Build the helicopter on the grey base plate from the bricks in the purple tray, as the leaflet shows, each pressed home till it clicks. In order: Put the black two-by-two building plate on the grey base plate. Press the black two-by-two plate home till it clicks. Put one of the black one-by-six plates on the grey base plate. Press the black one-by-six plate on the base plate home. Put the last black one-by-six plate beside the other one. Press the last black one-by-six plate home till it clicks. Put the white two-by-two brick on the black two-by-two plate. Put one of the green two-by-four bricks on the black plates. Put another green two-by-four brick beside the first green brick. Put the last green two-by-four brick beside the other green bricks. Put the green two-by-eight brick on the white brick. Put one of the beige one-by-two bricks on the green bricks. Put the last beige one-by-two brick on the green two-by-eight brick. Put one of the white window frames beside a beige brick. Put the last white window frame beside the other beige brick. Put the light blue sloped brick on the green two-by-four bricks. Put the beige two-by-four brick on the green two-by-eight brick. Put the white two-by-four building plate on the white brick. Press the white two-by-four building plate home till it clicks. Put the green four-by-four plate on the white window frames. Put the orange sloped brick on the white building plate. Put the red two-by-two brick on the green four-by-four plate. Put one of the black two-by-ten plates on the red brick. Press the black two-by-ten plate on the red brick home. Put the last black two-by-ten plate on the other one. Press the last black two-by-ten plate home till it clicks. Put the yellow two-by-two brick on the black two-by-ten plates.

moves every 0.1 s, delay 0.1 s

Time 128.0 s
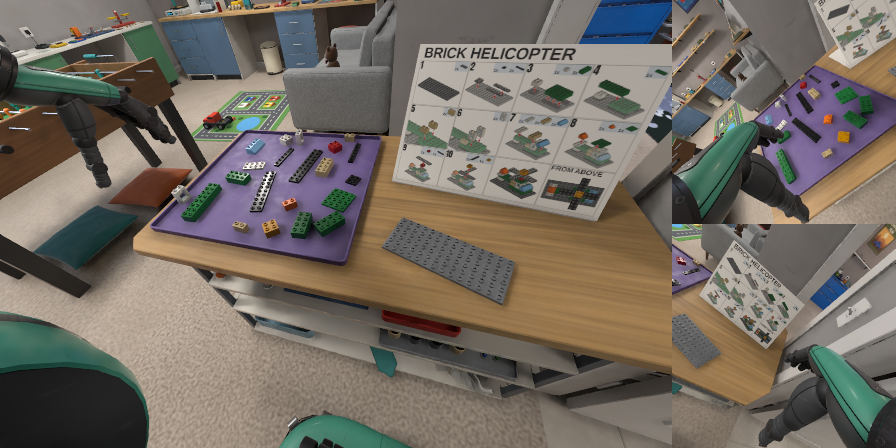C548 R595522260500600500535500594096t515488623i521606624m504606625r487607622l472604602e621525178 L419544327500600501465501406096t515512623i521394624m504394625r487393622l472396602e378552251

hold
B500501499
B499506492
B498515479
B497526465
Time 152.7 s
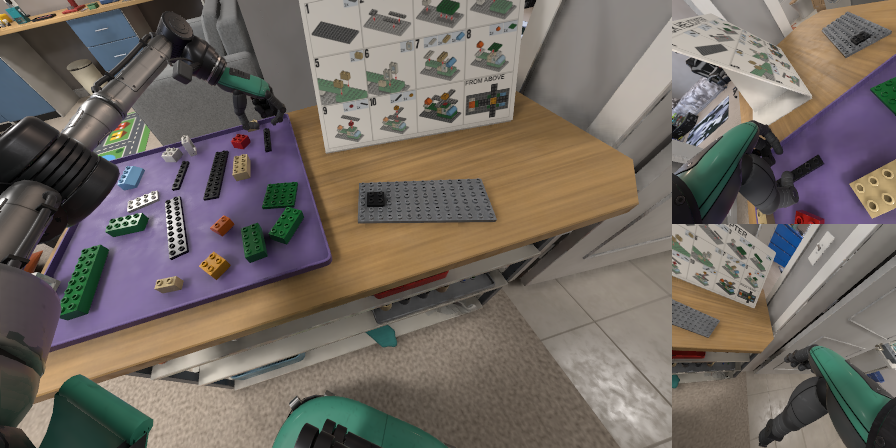C552 R592516253500600500535500594096t515488623i521606624m504606625r487607622l472604602e621524178 L448577381500600499402500478015t517474607i517432608m507456574r490459566l479461560e414535298

hold
hold
hold
L500504498
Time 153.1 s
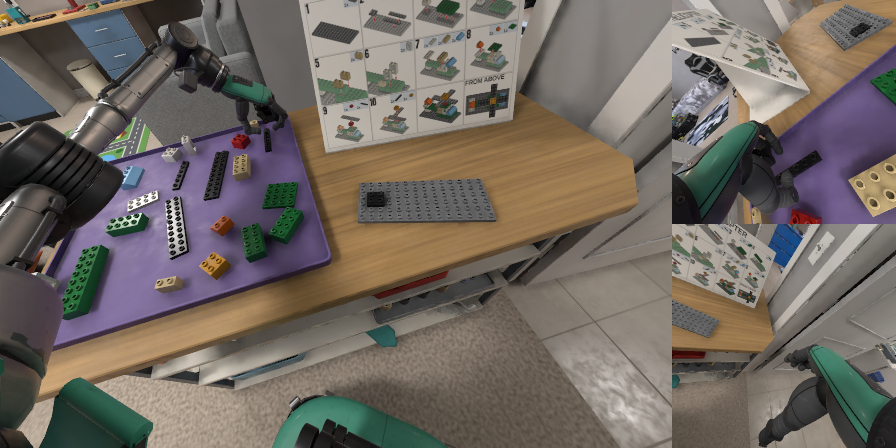C552 R592516253500600500535500594096t515488623i521606624m504606625r487607622l472604602e621524178 L448579382500600500402500479015t517474607i517432608m507456574r490459566l479461560e414536298

L499508497501500500500
L499510498
L500511500
L500510500
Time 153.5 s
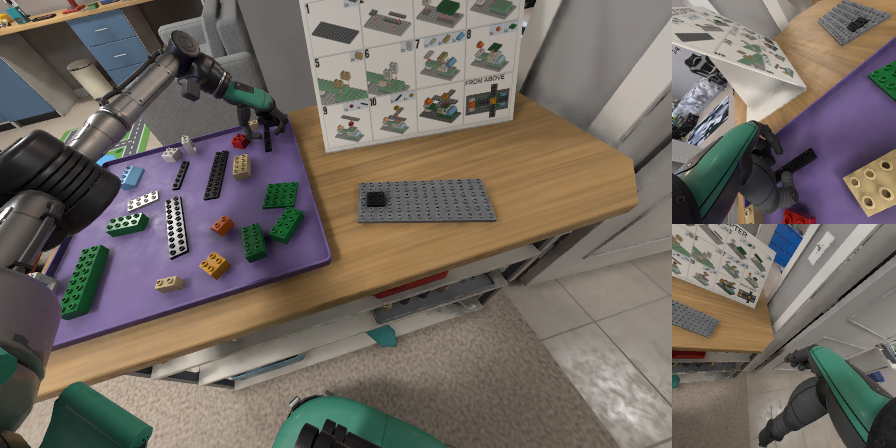C552 R592516253500600500535500594096t515488623i521606624m504606625r487607622l472604602e621524178 L448583381499600501402500479015t517474607i517432608m507456574r490459566l479461560e412538297

L500507500
hold
hold
Lt500497500i500502501
Lt500495500i500505501
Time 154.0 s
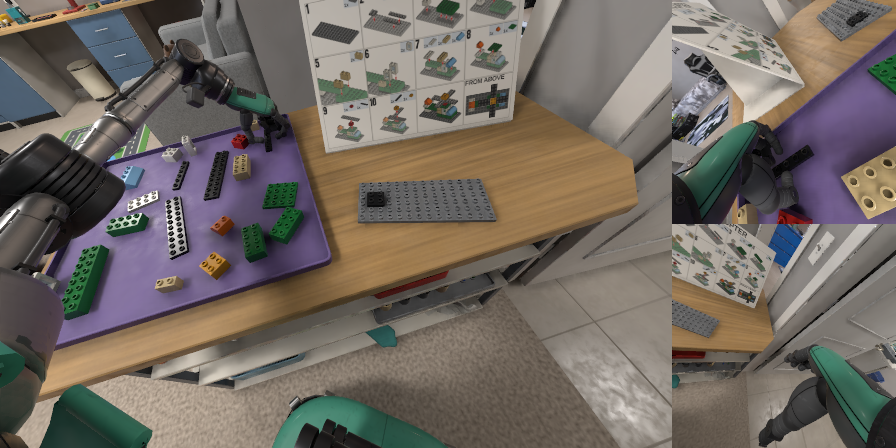C552 R592516253500600500535500594096t515488623i521606624m504606625r487607622l472604602e621524178 L448585381500600501402500479015t517474607i517432607m507456574r490459566l479461560e413539297

hold
Li501505500
Lt500498500i501505500
Li501505500
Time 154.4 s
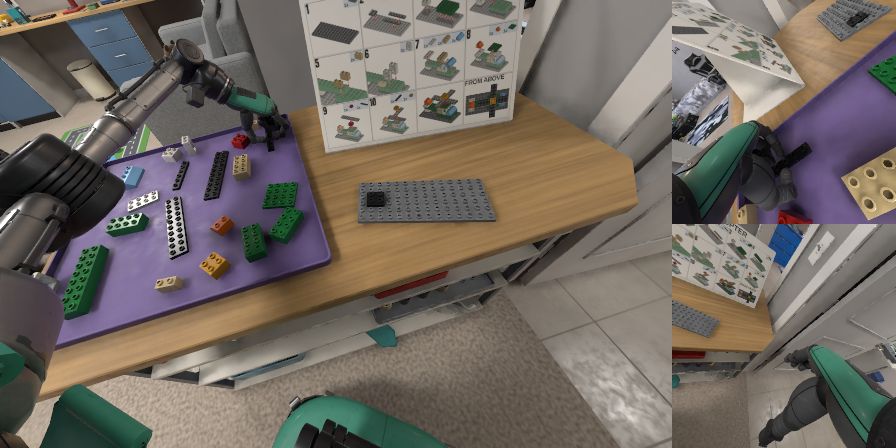C552 R592516253500600500535500594096t515488623i521606624m504606625r487607622l472604602e621524178 L448585381500600501402500479008t517470607i518437608m507456574r490459566l479461560e413539297

Lt500498500i500505500
Lt500501499i499500500
Lt501497498i501503498m500500499r500500499l500500499
Lt501492496i501507496m500500497r499500497l501500497
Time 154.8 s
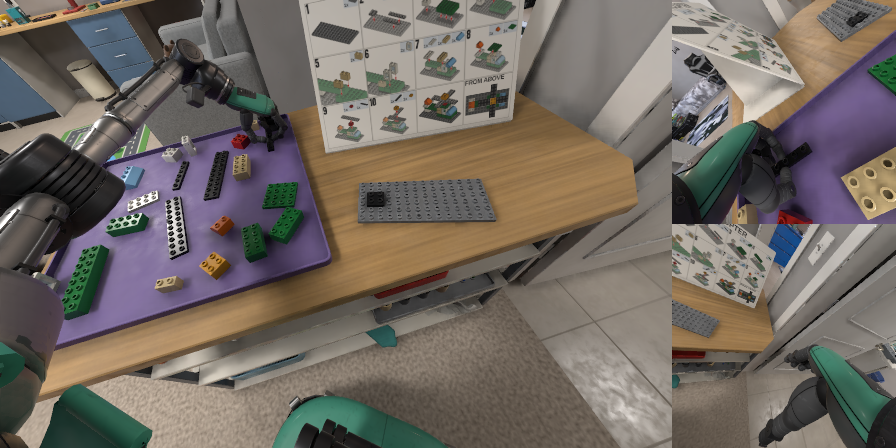C552 R592516253500600500535500594096t515488623i521606624m504606625r487607622l472604602e621524178 L448585381500600501402500479006t517469606i518441608m507456574r490459566l479461560e413539297

Lt501490495i502509495
Lm500500497r500500497
Lt501490495i502511495m500500497r500500497l501500497
Lm500500497
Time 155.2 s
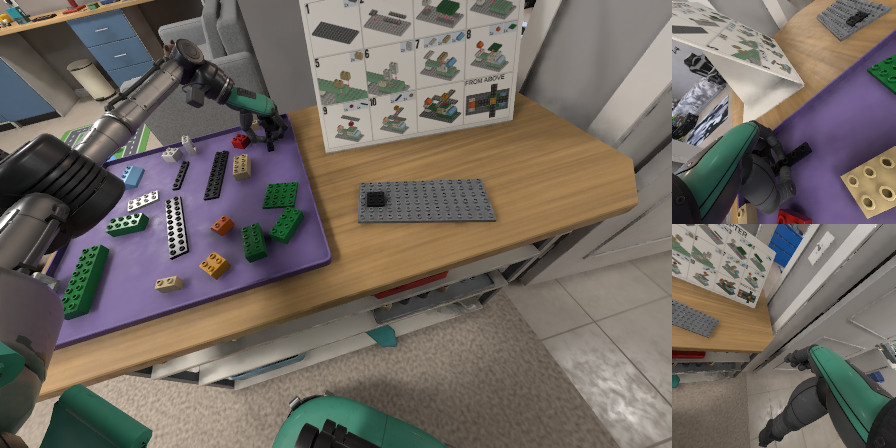C552 R592516253500600500535500594096t515488623i521606624m504606625r487607622l472604602e621524178 L448585381500600501402500479004t518467606i519441607m507456571r490459563l479461557e413539297

Lm500500497r500500497
L500499500t501490495i502511494m500500497r500499497l500500498
L500491500
L501480499m500500497r500499497l500499498
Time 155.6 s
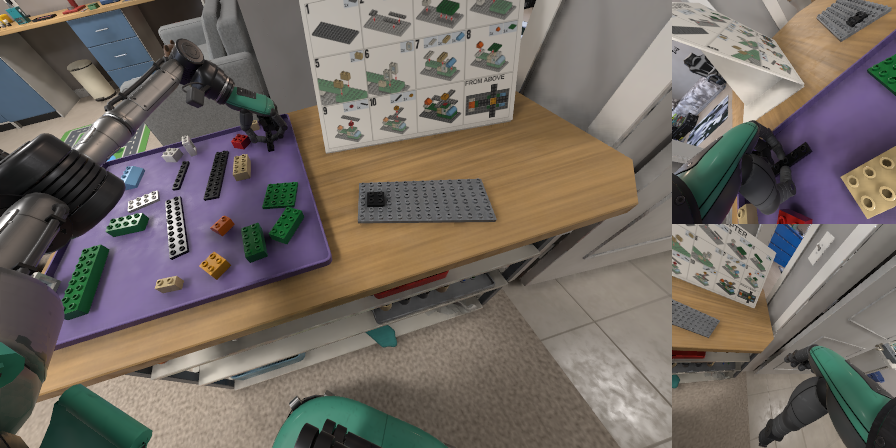C552 R592516253500600500535500594096t515488623i521606624m504606625r487607622l472604602e621524178 L448585381499600501402500479004t518467607i518441608m507456566r490459559l479461554e413539297

L503469496500498499500e492488497
L507463490500496499500e484487492
L515466478500491500500m500499498r499499499l500499499
L524475466500487501500
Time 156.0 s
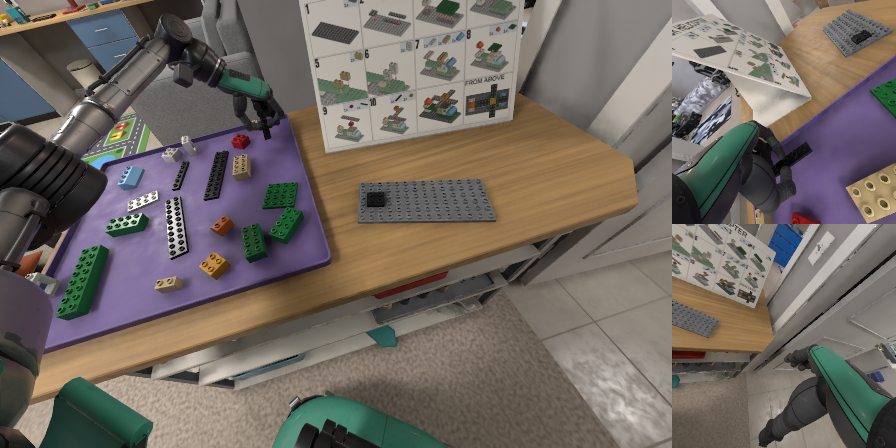C552 R593516253500600500535500594096t515488623i521606624m504606625r487607622l472604602e621524178 L450572378500600501403500474004t518467607i518441608m507456564r490458557l479460552e405534293

L530486458500484500500
L533495455499483499500
L535500454499483499500
L536501455499483499500
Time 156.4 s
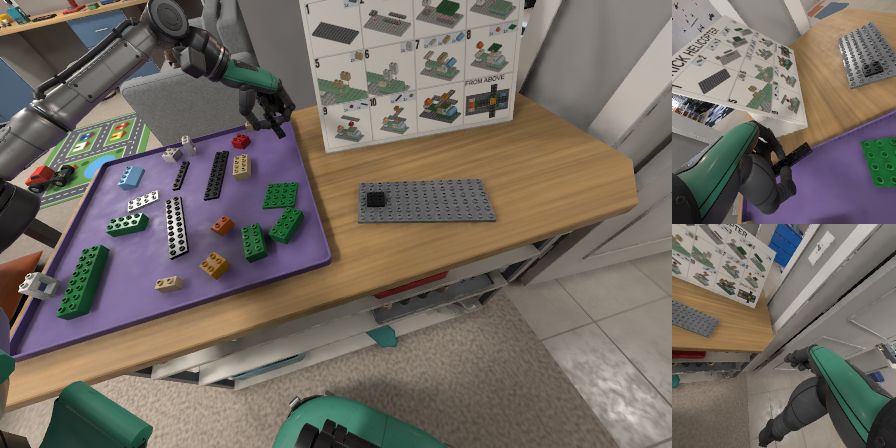C552 R593516253500600500535500594096t515488623i521606624m504606625r487607622l472604602e621524178 L463567360499600501412500452004t518467607i518441608m507455562r490458556l478459551e393533282

L538501457499483499500
L541501460499483500500e499497500
L545502465499482500500
L547502469499482500500
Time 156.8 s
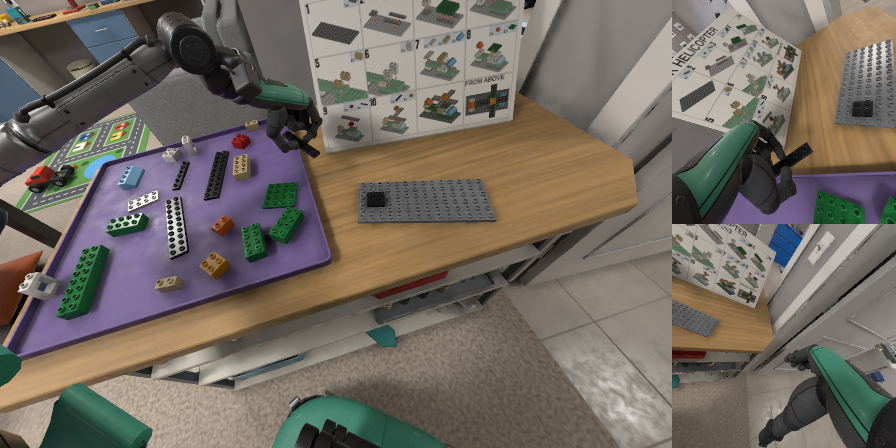C552 R592516253500600500535500594096t515488623i521606624m504606625r487607622l472604602e622524178 L477567345499600501425500434004t518467607i518441608m507455562r490458556l478459551e391532281

L549504474499483499500
L551504478500483500500
L553505482500482500500e549505533
L554505487500482500500e556503531
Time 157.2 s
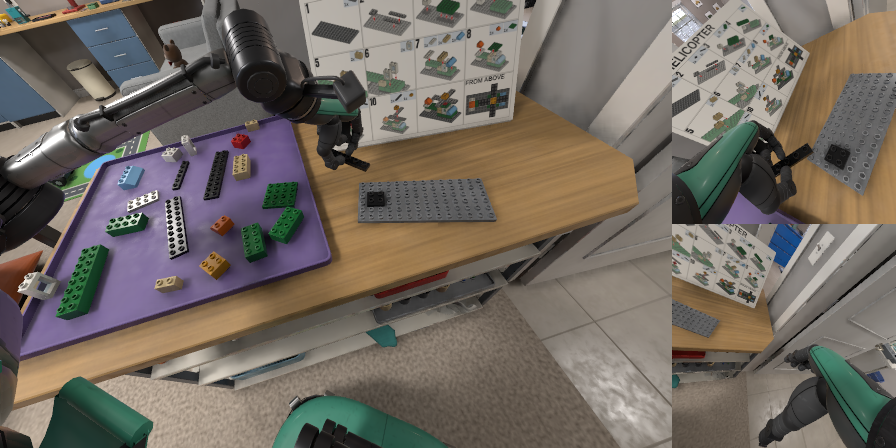C552 R592516253500600500535500594096t515488623i521606624m504606625r487607622l472604602e622524178 L498569333499600500444499417004t518468607i518441608m507455562r490458556l478459551e403535291

L555506490500483500500e562504527
L555507491500483500500e566504522
L553507492501483500500e565503515
L549508492501484500500e562503508
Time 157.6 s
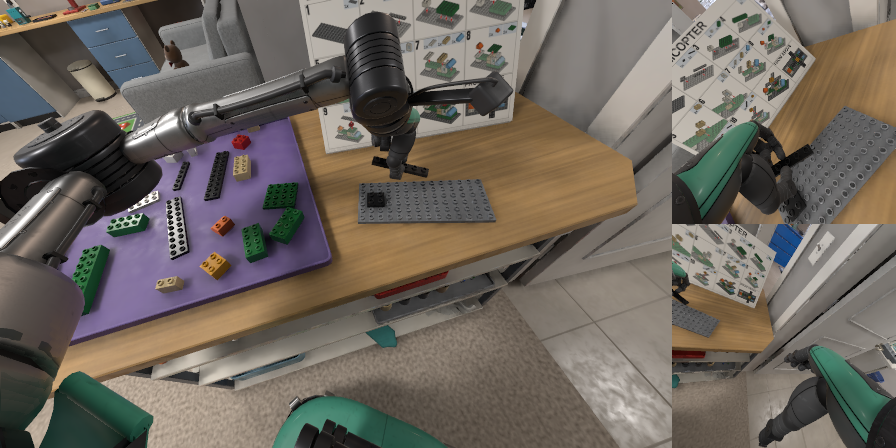C552 R592516253500600500535500594096t515488623i521606624m504606625r487607622l472604602e621524178 L522571328500600499468499405004t518468607i518442608m507455562r490458556l478459551e429536303

L540512493501488500500e550504502
L528516495500491499500
L514516498500495499500
L504514499
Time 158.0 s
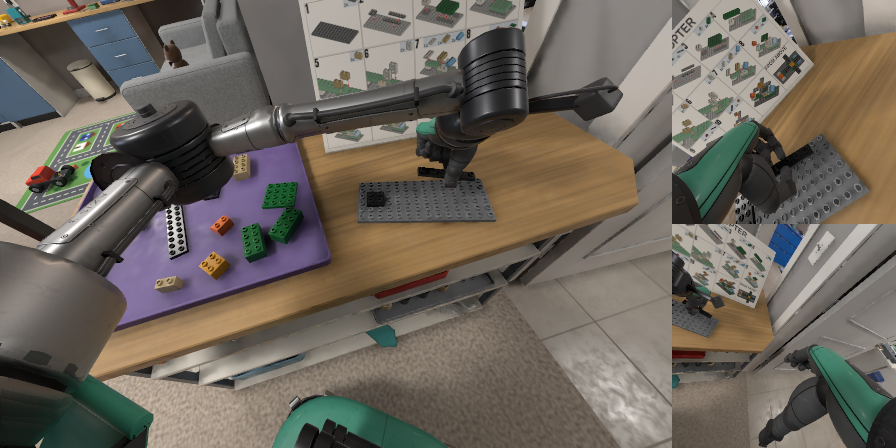C552 R592516253500600500535500594096t515488623i521606624m504606625r487607622l472604602e621524178 L539577325500600499487499401004t518468607i518442608m507455562r490458556l478459551e450538305

L500508500
L499503500t499489494r500499499l500499499
hold
hold
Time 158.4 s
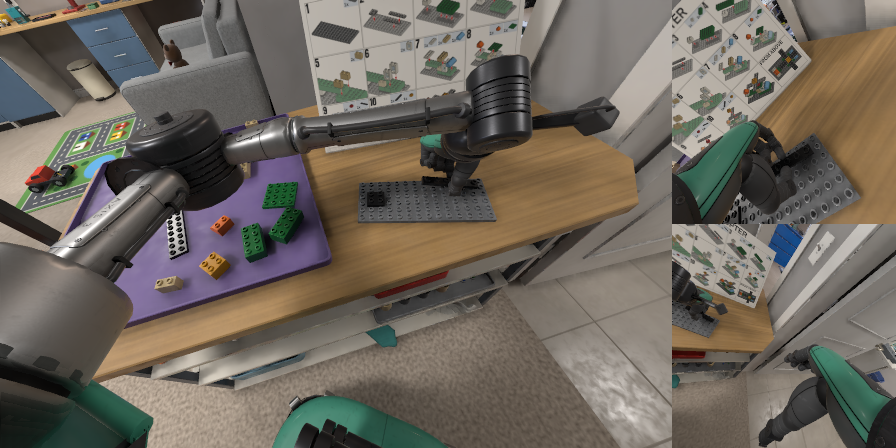C552 R592516253500600500535500594096t515488623i521606624m504606625r487607622l472604602e621524178 L541581325500600499488499401004t518468607i518441608m507455562r490458556l478459551e452540304

L501502499501499500500
L502504499
L501505500501499500500
L499505501501499500500
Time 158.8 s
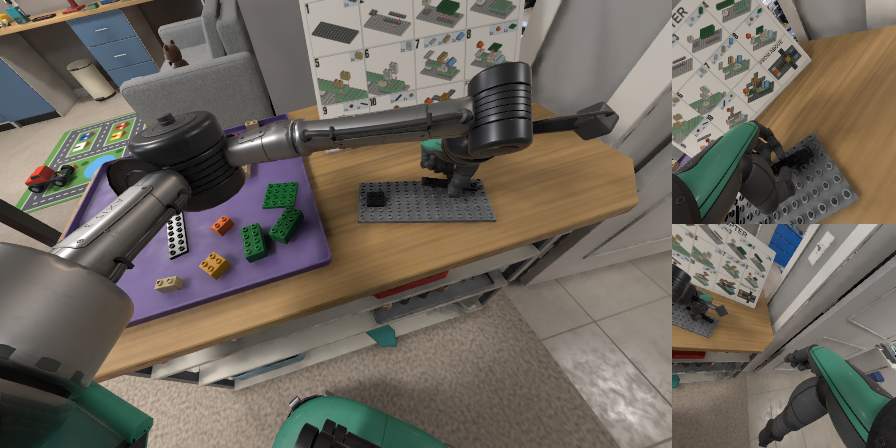C552 R592516253500600500535500594096t515488623i521606624m504606625r487607622l472604602e621524178 L541582325500600500489500401004t517467607i518441608m507455562r490457555l478458551e452541304

L498504502
L498503502
hold
L499503501
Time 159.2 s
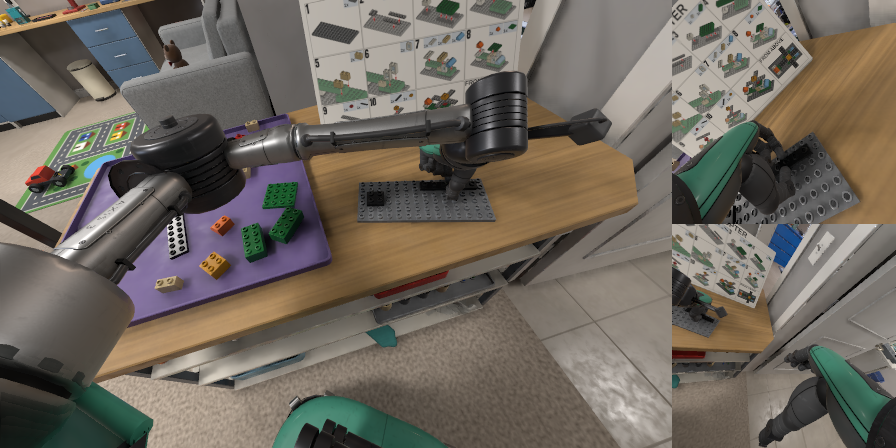C552 R592516253500600500535500594096t515488623i521606624m504606625r487607622l472604602e621524178 L541583326501600501490501401004t517467607i518441608m507455562r490457555l478458551e452541304

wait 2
L499501501t500495497i501506497
L499499501t500501500i500501500
Li500499500
L500499500t500502500i500498500
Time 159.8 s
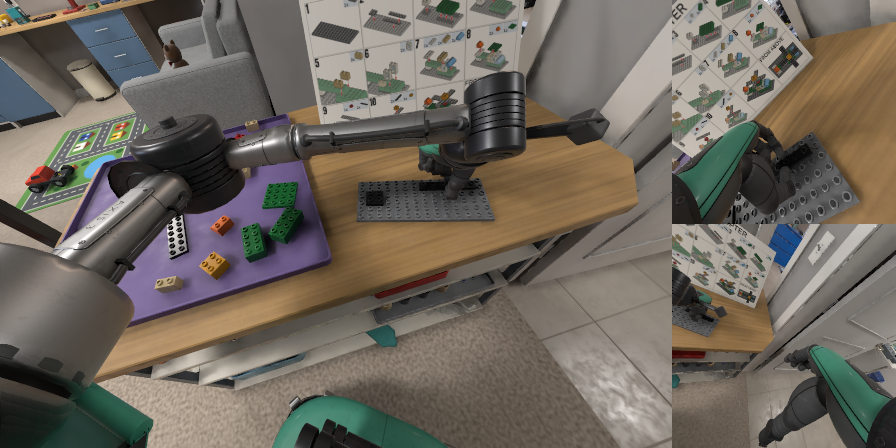C552 R592516253500600500535500594096t515488623i521606624m504606625r487607622l472604602e621524178 L540583326500600501490501401005t517468607i518441608m507455562r490457555l478458551e452541304

Lt500502500i500497500
Lt500502500
Lt500499500i499498500m500501505r500502504l500502504
L500499500t500501500i499497500m500501506l500501503
L500496500m500500506r500502507l501502506
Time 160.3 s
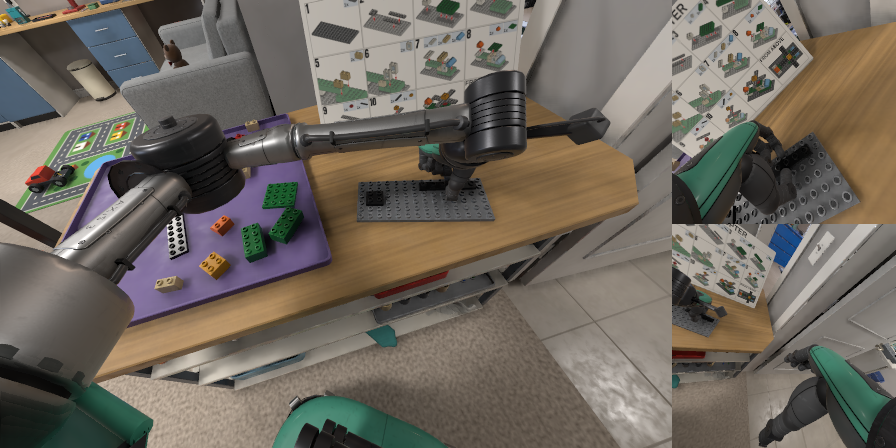C552 R592516253500600500535500594096t515488623i521606624m504606625r487607622l472604602e621524178 L541583326500600501490501401008t517470607i518438608m507455563r490457556l478458551e452541304

L500494500t501497500i501504500m500500508r500501508l501501506
L499493499t501495500
L498494499i501505500
L498496499500499500500t500497500i500505500
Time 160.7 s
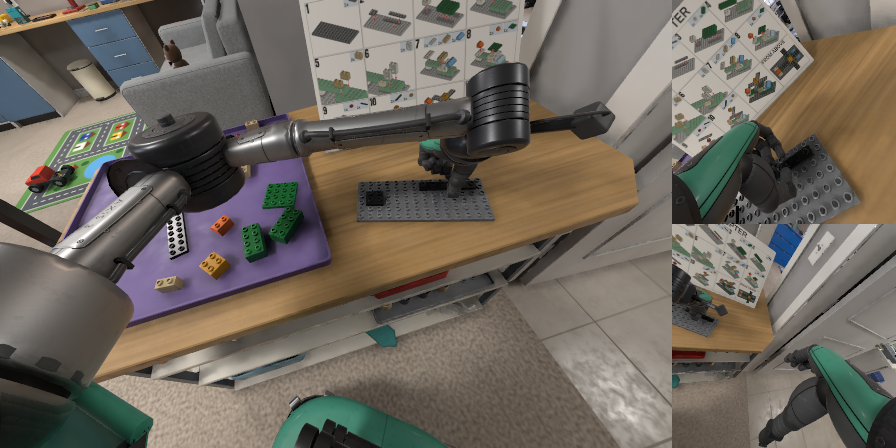C552 R592516253500600500535500594096t515488623i521606624m504606625r487607622l472604602e621524178 L541581326500600501490501401005t517468607i518440608m507456573r490460565l478461559e452541304

Li500505500
Lt500498500i501505500
Lt500498499i501505499
L500502500t500497499
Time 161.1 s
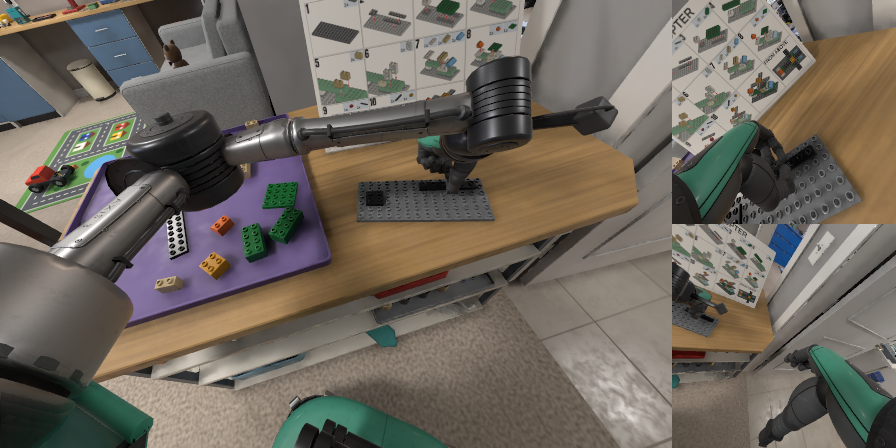C552 R592516253500600500535500594096t515488623i521606624m504606625r487607622l472604602e621524178 L540580326500600501491501400000t518464607i519446608m507456574r490460566l478460559e452540304

L500504500t500497500
L500505500t500496500
L500504500t500496500
L500505500t500495500
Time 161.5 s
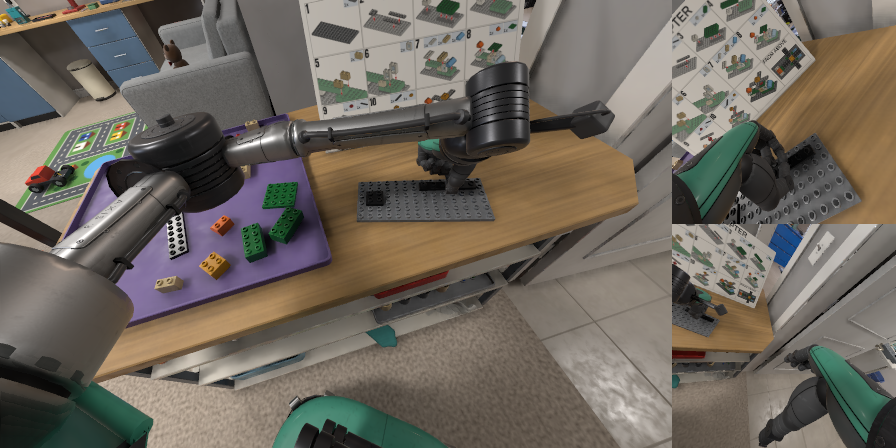C552 R592516253500600500535500594096t515488623i521606624m504606625r487607622l472604602e621524178 L540581326500600501491501400000t518461607i520449607m507456574r490460566l478460559e452541304

L500507500t500497498i500503499m500500499r500500499
L499509500t501493495i501507496m500500497r500500497l500500498
L499510500t502491494i502510494l501500497e500500500
L499511499m500500497r500500497
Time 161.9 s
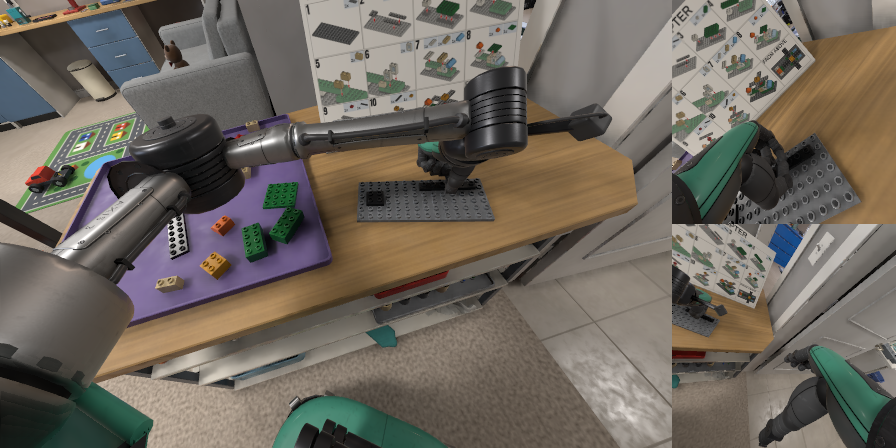C552 R593516253500600500535500594096t515488623i521606624m504606625r487607622l472604602e621524178 L540582326501600501491502400000t517459605i519449606m507456573r490460565l478460559e452542305

L499510499i502509496m500500497r500500497l501499498
L499512499m500500497r500500497l501500498
L500513499m500500497r500500497l500500498
Lm500500497r500500497l500500498
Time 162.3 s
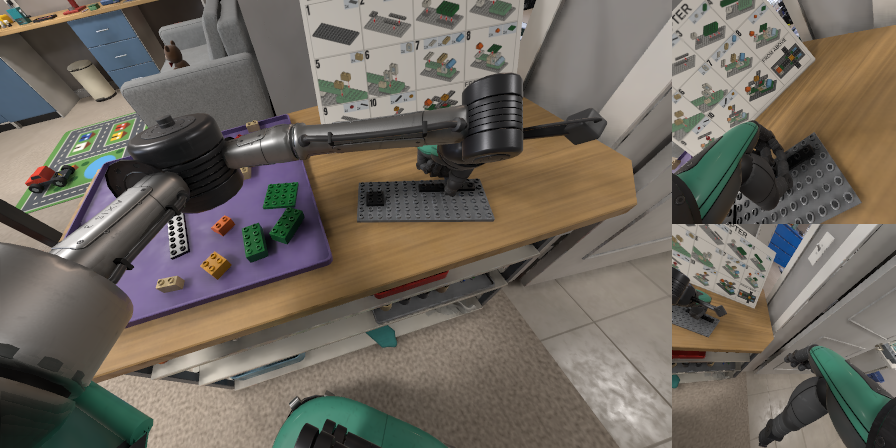C552 R593516253500600500535500594096t515488623i521606624m504606625r487607622l472604602e622524178 L540583327502600502491502400000t518459604i520449605m507456569r490460562l479460556e451541305

Lm500500497l500500498
Lm500500497r500499497l500499498
Lm500500497l500499498
hold
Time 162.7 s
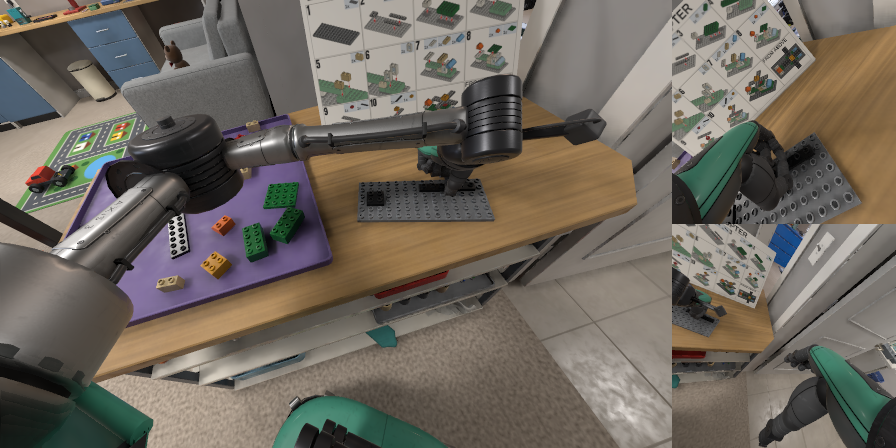C552 R593516253500600500535500594096t515488623i521606624m504606625r487607622l472604602e622524178 L541583327502600502491502400000t518460604i520449605m507456565r490459558l479459553e451541305

L499510499m500499498r500499499l500499499
L499507499l500499499
L500503499r500499499
L500500498
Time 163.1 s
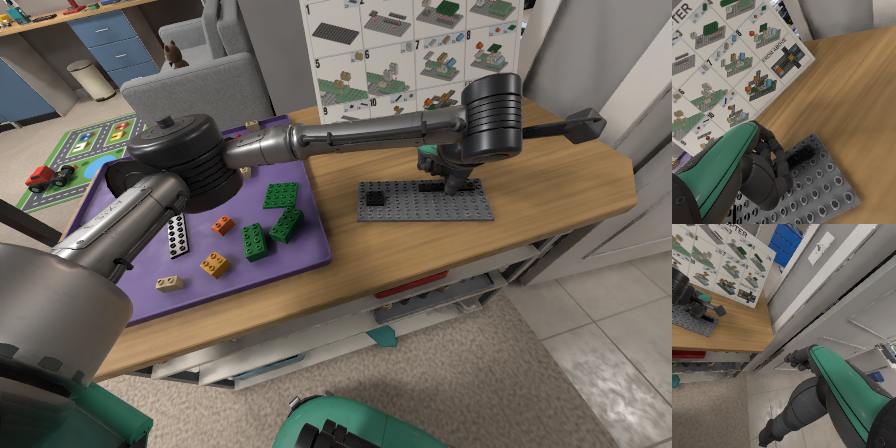C552 R593516253500600500535500594096t515488623i521606624m504606625r487607622l472604602e621524178 L540583326502600502491502400000t518459604i520449605m507455563r490459557l478458551e451541305

L500498498t501494497i501505498m499500502r500500501l500501501
L500495499t500500499i500498500m499501504r500501504l501501502
L500487500t500504501i499494501m500503508r500502508l501502507
L498480500500501501500i499493501m500501509r500501505l500502505
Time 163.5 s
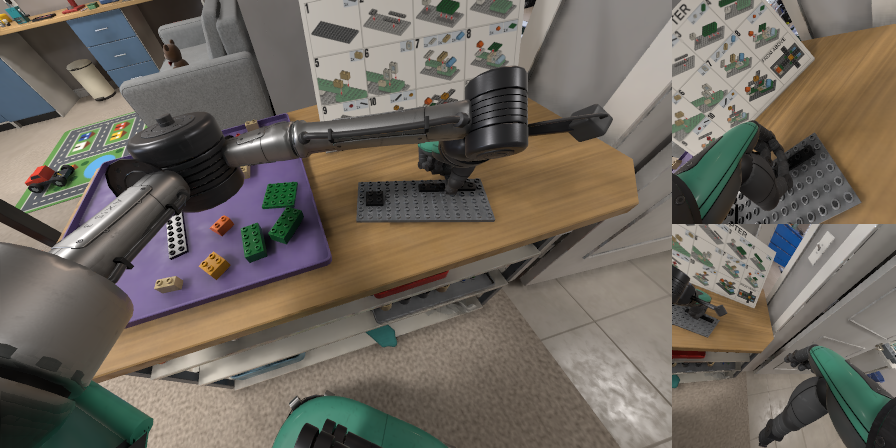C552 R592516253500600500535500594096t515488623i521606624m504606625r487607622l472604602e621524178 L540581326500600501491501400000t517460605i519448606m506456566r490459559l478459552e452540304

L487478502500504501500m500500506r500500503l500501503
L474480506500507500500t500503501i499497501m500499504r500500502l500500502
L461486508500510500500t500508500i499493500e453493499
L452492510500513500500t500510501i499490500r500500502e442494495
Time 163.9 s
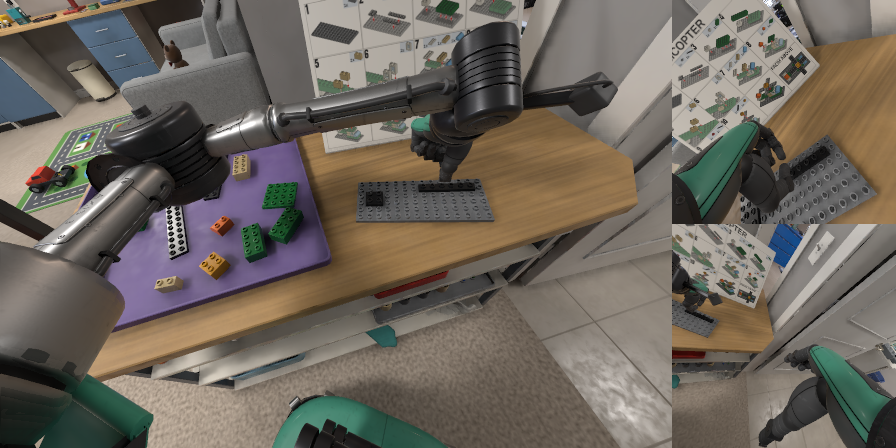C552 R592516253499600500535500594096t515488623i521606624m504606625r487607622l472604602e621524178 L535573327500600501485501401000t518464606i518442608m506457573r490460563l478461557e445538305

L448495511499514500500t500509501r500500502l500500501e437497488
L448498511499514500500t499505500e438499482
L448497511499514500500t500502499e440496476
L447499510499514500500l501500501
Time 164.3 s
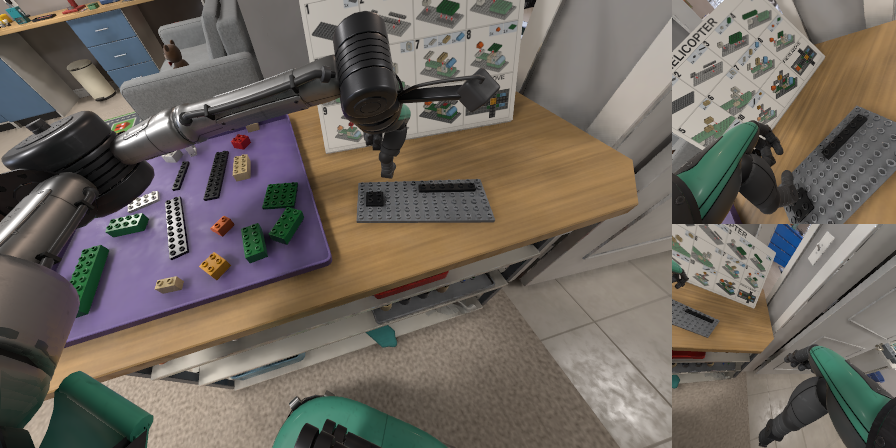C552 R593516253500600500535500594096t515488623i521606624m504606625r487607622l472604602e621524178 L513570332500600502466502406014t517474607i517432608m507456574r490460566l478460559e420536300

L447497511499514500500
L447498511499515500500
L448497511500515500500
L448497511500514500500
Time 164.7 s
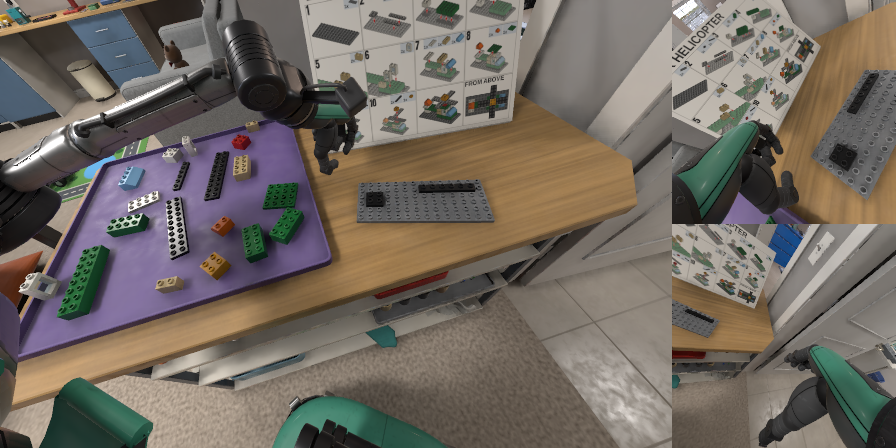C552 R593516253499600500535500594096t515488623i521606624m504606625r487607622l472604602e621524178 L491570336500600501446501416015t517474606i517432608m507456574r490460566l479461560e397534287

L447497511499514500500
L447498511499514500500
L447497512500514500500
L447497512500515500500
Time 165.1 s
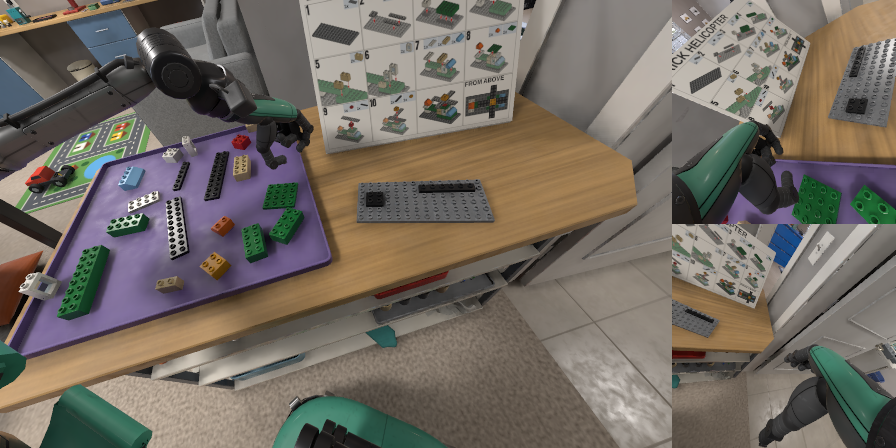C552 R593516253499600500535500594096t515488623i521606624m504606625r487607622l472604602e621524178 L468568341500600501430501429015t517474606i517432608m507456574r490460566l479461560e384530272

L447497512500515500500
L447498511500515500500
L448498511499514500500
L448497511499514500500
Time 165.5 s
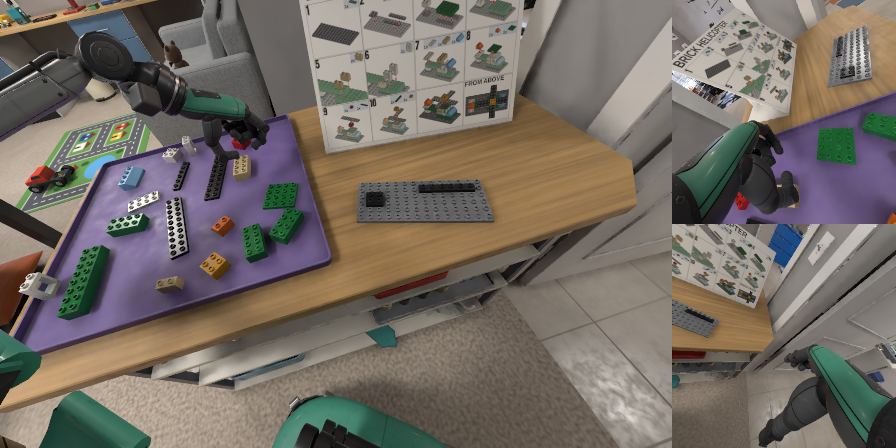C552 R593516253500600500535500594096t515488623i521606624m504606625r487607622l472604602e621524178 L445567346501600501416501445015t517474606i517432608m507456574r490460566l479461560e380527263

L447497511500515501500
L447498511500515501500
L448498511500515501500
L449500512500514501500
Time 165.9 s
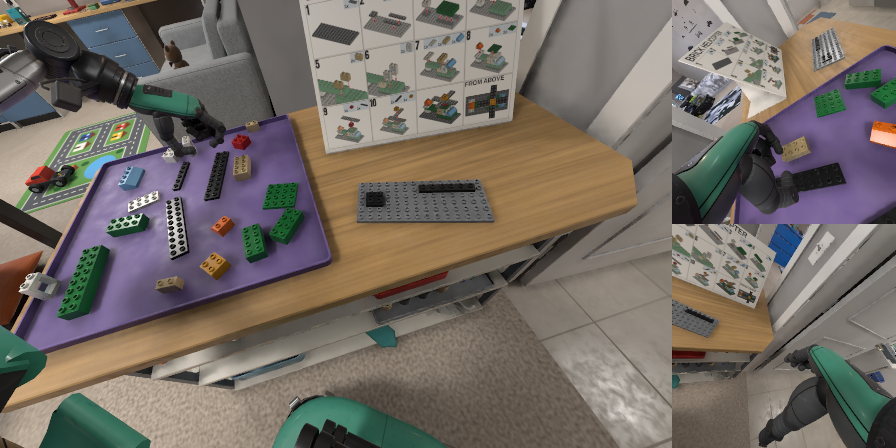C552 R593516253500600500535500594096t515488623i521606624m504606625r487607622l472604602e621524178 L422566351501600500407501464015t517474606i517432608m507456574r490460566l479461560e380528264

L453508511500513501500
L460518508500512501500e512505520
L473525505500508501500
L486526504500504501500
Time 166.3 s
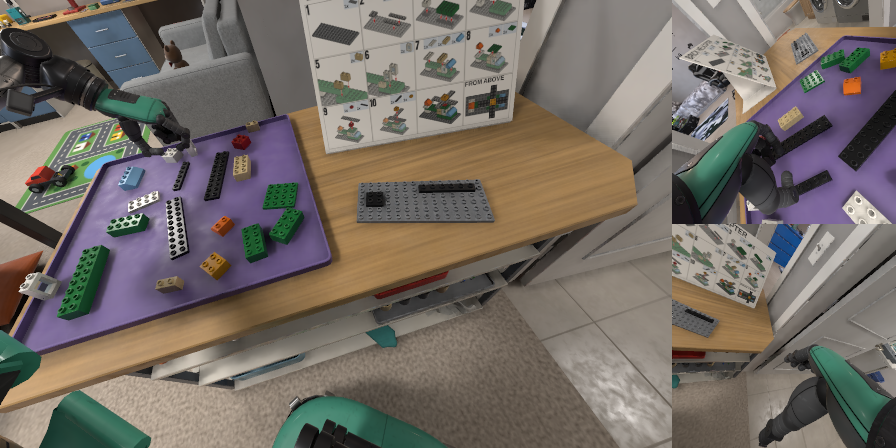C552 R593516253500600500535500594096t515488623i521606624m504606625r487607622l472604602e621524178 L402570355501600500401501483015t517474606i517432608m507456574r490460566l479461560e385530272

L494523501
L498516500
L499508500
L500502500
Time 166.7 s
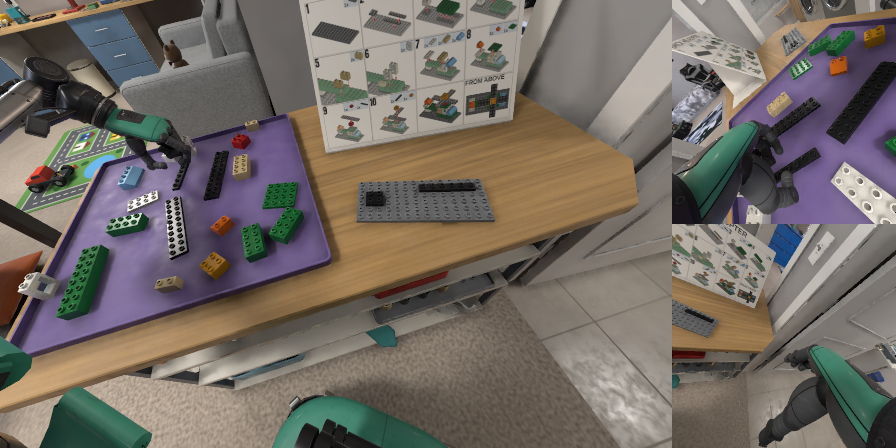C552 R593516253500600500535500594096t515488623i521606624m504606625r487607622l472604602e621524178 L398579356501600500401501487015t517474606i517432608m507456574r490460566l479461560e386532274

hold
hold
L501504498500501500500
L501508497
L501511498
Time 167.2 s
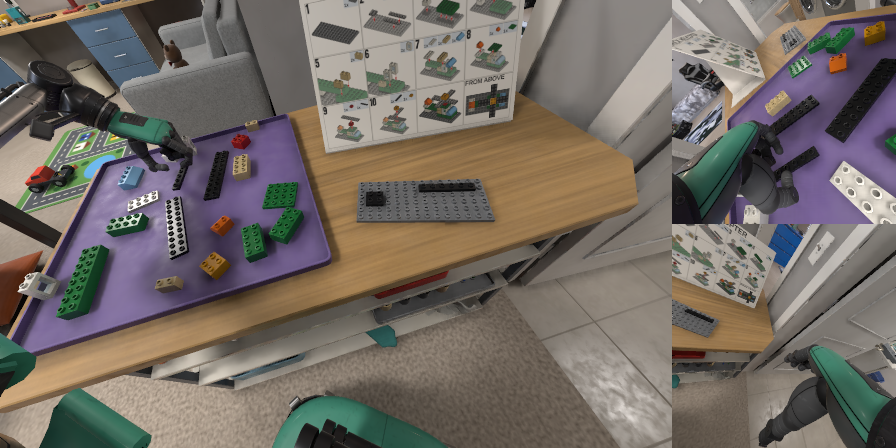C552 R592516253500600500535500594096t515488623i521606624m504606625r487607622l472604602e621524178 L398580355500600500401500487015t517474606i517432608m507456574r490460566l479461560e386532274

L500511500501500501500
L500509500
L500506500
L500503500
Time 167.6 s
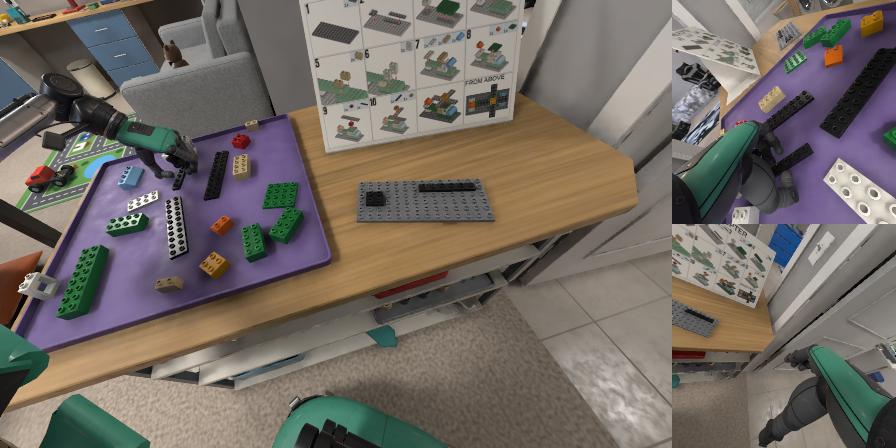C552 R593516253500600500535500594096t515488623i521606624m504606625r487607622l472604602e621524178 L398585355499600501401500487015t517474606i517432608m507456574r490460566l479461560e386533274

hold
hold
Lt500498501i500502501
Lt500495501i500504501
hold
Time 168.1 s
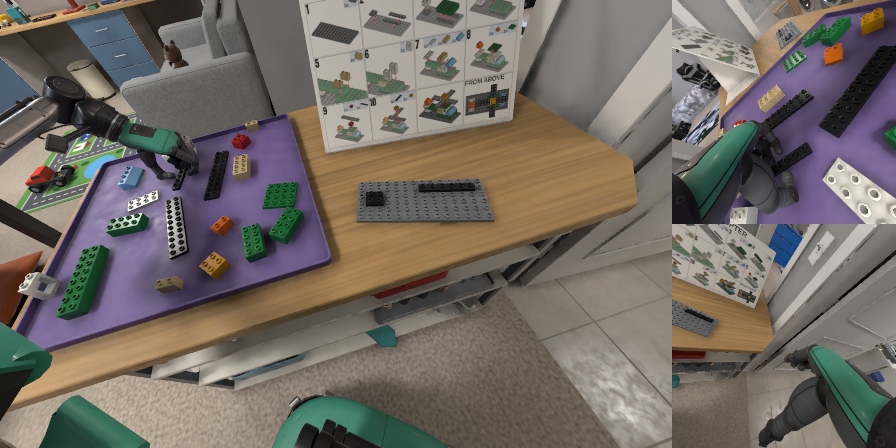C552 R592516253500600500535500594096t515488623i521606624m504606625r487607622l472604602e621524178 L398585355500600501401500487014t517473606i518433607m507456574r490460566l479461560e386533274

Li500504501
L500501500i500505500
Lt500498499
Li500505500
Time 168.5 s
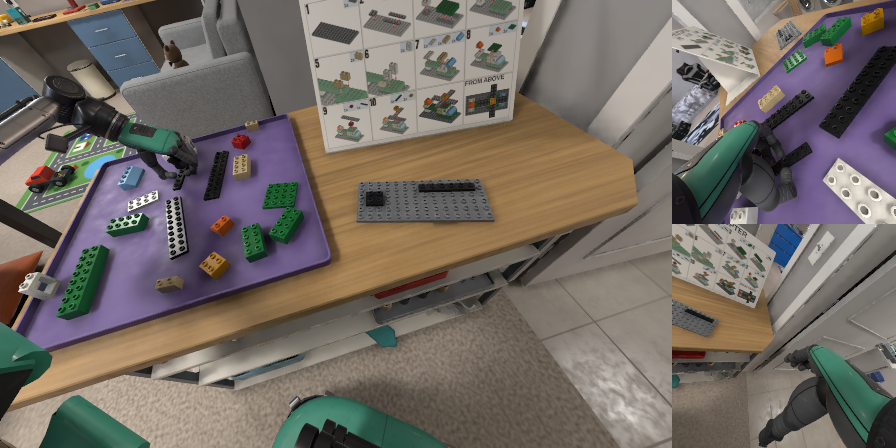C552 R593516253500600500535500594096t515488623i521606624m504606625r487607622l472604602e621524178 L398585355500600501401500487007t517469607i518439607m507456574r490460566l479461560e386533274

Lt500497500i500504501
Lt500500499i500501500
Lt501496498i501504498m500500498r500500498l500500498
Lt501492495i501507495m500500497r500500497
Lt501490495i502509495m500500497l500500497
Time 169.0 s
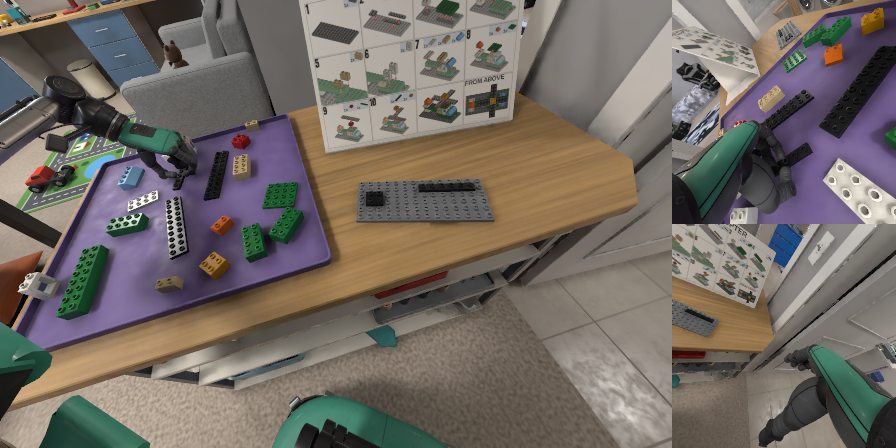C552 R593516253500600500535500594096t515488623i521606624m504606625r487607622l472604602e621524178 L398585355500600501401500487004t518467606i518441607m507456573r490460565l479460558e386533274

Lt501489495i502510495m500500497r500500497
Li502511495m500500497r500500497l501500498
Lm500500497r500500497l501499498
Lm500500497r500500497l500499498
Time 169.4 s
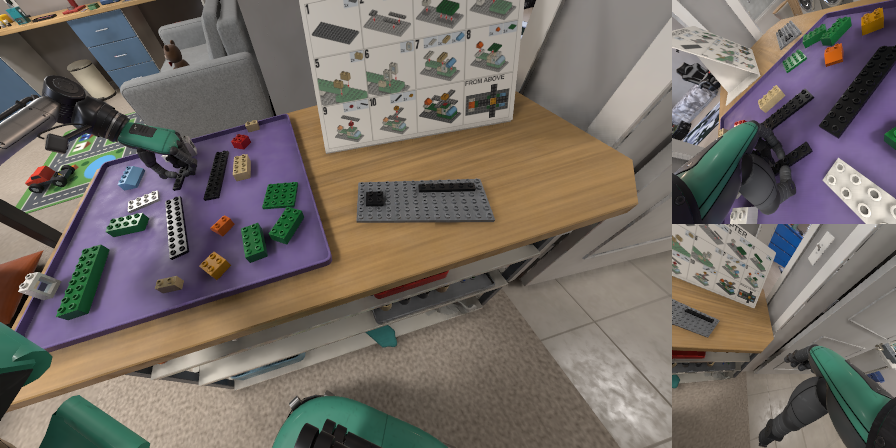C552 R592516253500600500535500594096t515488623i521606624m504606625r487607622l472604602e621524178 L398585355500600501401500487004t518467606i518441608m507456569r491460562l479460556e386533274

hold
L500500500t501490495m500500497r500500497l500500498
L500492500
L500482500m500500497r499499498l500499498
L504470499500499500500
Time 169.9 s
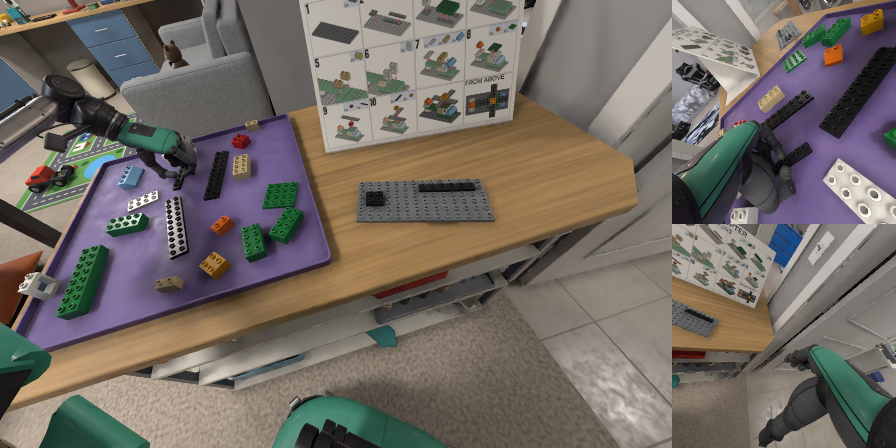C552 R593516253500600500535500594096t515488623i521606624m504606625r487607622l472604602e621524178 L398584355499600501401500487004t518467606i518441608m507456566r491460558l479460553e386533273

L511464496500497500500
L526467492500493500500i502511494m500499499r500499499l500499499
L538475488499489500500
L547487486500487500500
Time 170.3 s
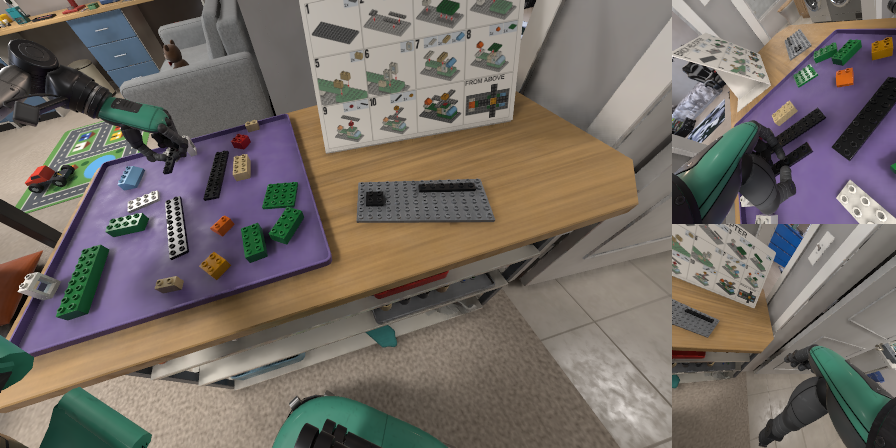C552 R593516253500600500535500594096t515488623i521606624m504606625r487607622l472604602e621524178 L404571353499600501402499482004t518467606i518441608m507456564r490459557l478458552e383530270

L552497485500486499500r500498499
L554502484500486499500
L553503484500486499500
L553503483500486499500
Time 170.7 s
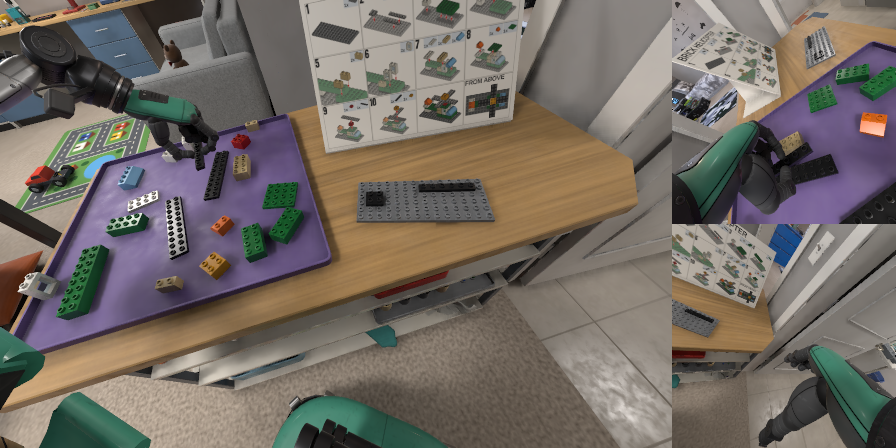C552 R593516253500600500535500594096t515488623i521606624m504606625r487607622l472604602e621524178 L425568347499600501407499463004t518467606i518441608m507455563r490457556l478458551e379527261

L553502484500485499500
L554502484500485499500
L553503484500486499500
L553503484500486499500
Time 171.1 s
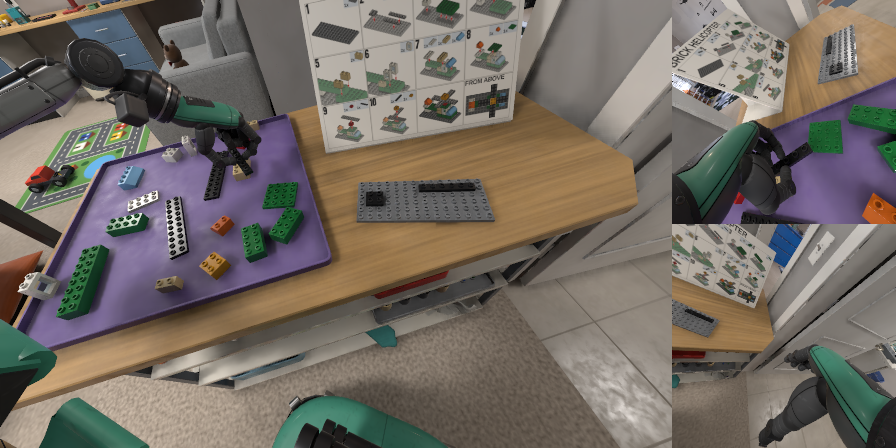C552 R593516253500600500535500594096t515488623i521606624m504606625r487607622l472604602e621524178 L448569341499600500417499444004t518467606i518441608m507455563r490457556l478458551e379526261

L553502484500485500500
L553502484500485500500e516510529
L552502485500486499500e522509533
L552501485500486499500e528509537
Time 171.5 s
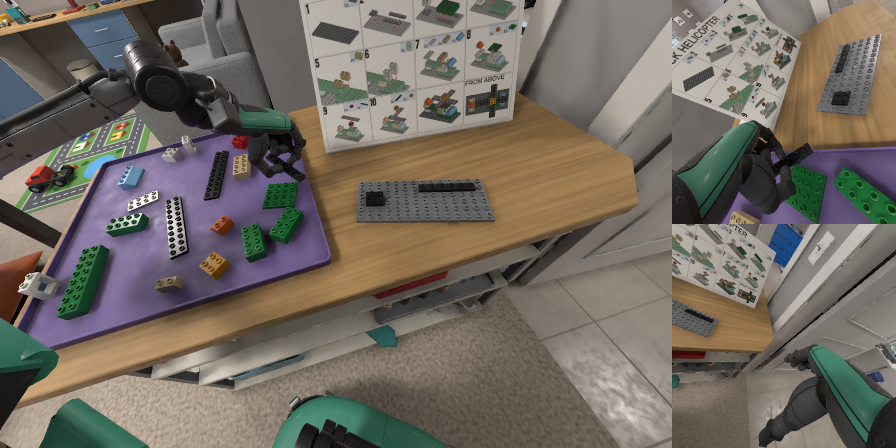C552 R593516253500600500535500594096t515488623i521606624m504606625r487607622l472604602e621524178 L471570334499600500431499428004t518467607i518441608m507455563r490457556l478458551e383530270

L552503484500485500500
L553502484500485500500
L553502484500485500500
L552502485501485500500e555509537
